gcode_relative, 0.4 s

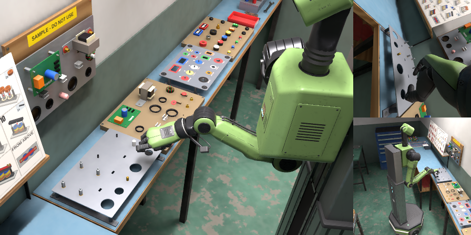R 423 -165 59, 41 -34 -85, 85 47 22, 18, tips 17 24 106, 17 70 108, 7 44 75, -10 40 66. Base. Camera 357 822 1011, -1 -77 -63, -100 -5 8

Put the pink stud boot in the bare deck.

G91 G1 X0.0 Y0.0 Z0.0 A0.0 B0.0 C0.0 S17.8
M100 (base) 0.0 0.0 -9.3
